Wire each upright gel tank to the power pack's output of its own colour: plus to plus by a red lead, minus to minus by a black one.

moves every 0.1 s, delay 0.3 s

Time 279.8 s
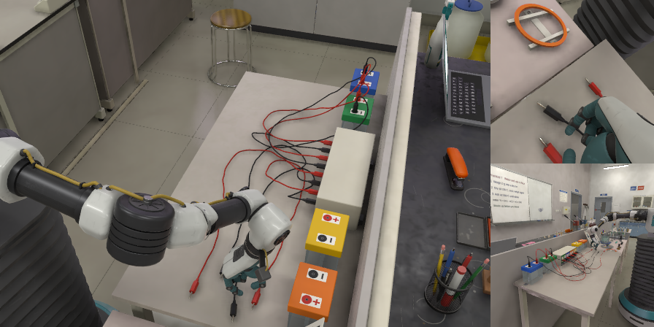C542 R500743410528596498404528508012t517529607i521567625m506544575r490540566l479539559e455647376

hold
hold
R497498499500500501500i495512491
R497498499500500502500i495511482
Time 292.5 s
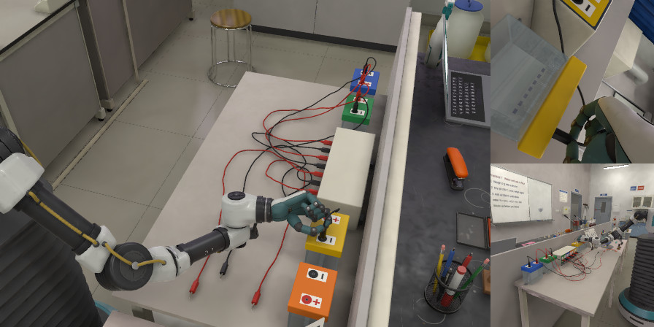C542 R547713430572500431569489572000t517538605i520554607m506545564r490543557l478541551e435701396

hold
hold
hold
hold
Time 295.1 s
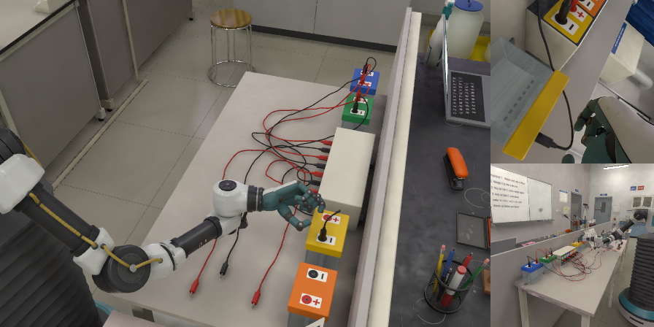C542 R541710437574505433567494574020t517522606i517572608m506543574r490541565l479539560e433703395

R493498515495488516500
R492500514494488515500
R491503512493488515500
R491505512492487515500
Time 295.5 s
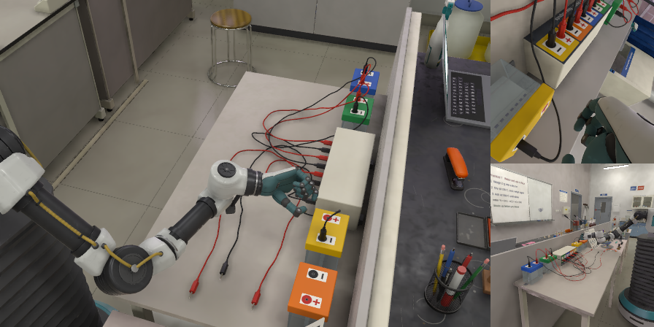C542 R539707444579520442557511581020t517522606i517572608m506543574r490540566l479539560e436700392

R491506511492487514500
R490508509491487513500
R489509507491487513500
R489511505491487513500
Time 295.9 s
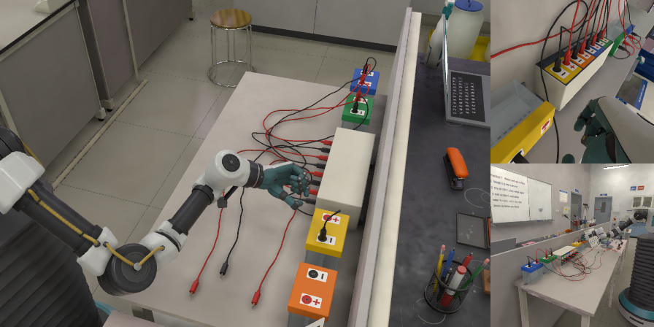C542 R536709449583532453538529588020t517522606i517572608m506543574r490540566l479539560e439696390

R490511503491487513500
R490512501490487513500
R489513500490487513500
R489514498491487513500
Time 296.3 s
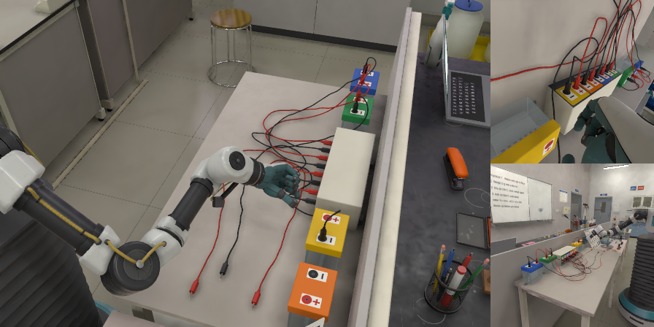C542 R532714453584541464516545588020t517522606i517572608m506543574r490540566l479539560e441693389

R489514496491487514500
R490514493491488514500
R490514491491488514500
R490514489491488514500
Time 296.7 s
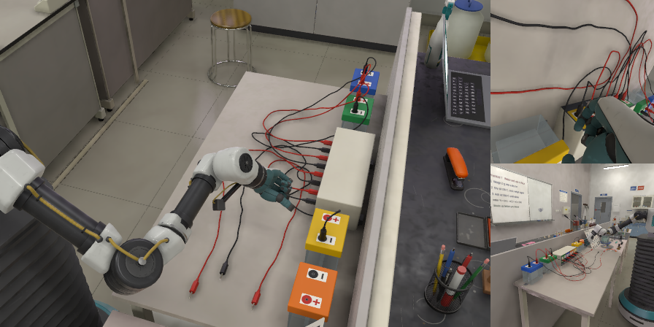C542 R528720453582551472491558581020t517522606i517572608m506543574r490540566l479539560e443689387

R489514486492487514500
R489514484492488514500
R489514481492488515500
R489513480493488516500
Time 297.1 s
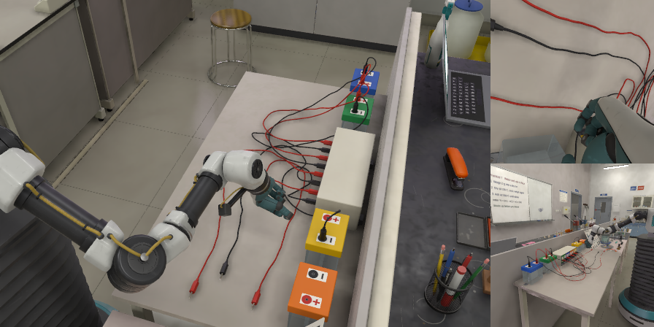C542 R524727450575563478467564570020t517522606i517572608m506543574r490540566l479539560e446685387

R489511478494489517500
R489510475495490517500
R488509473497490517500
R488507471498490518500
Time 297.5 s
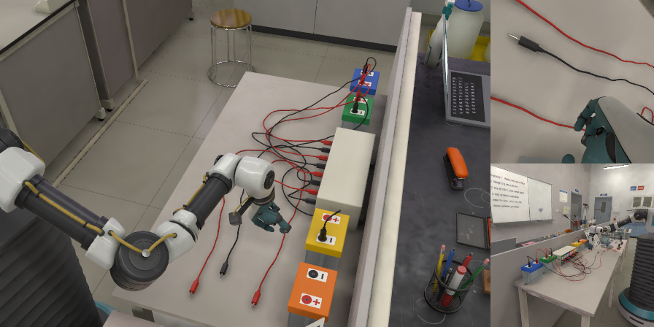C542 R520734443565575483444561555020t517522606i517572608m506543574r490540566l479539560e448682385

R487505469499491519500
R486504468500492519500
R485502467501493519500
R486502468502494518500
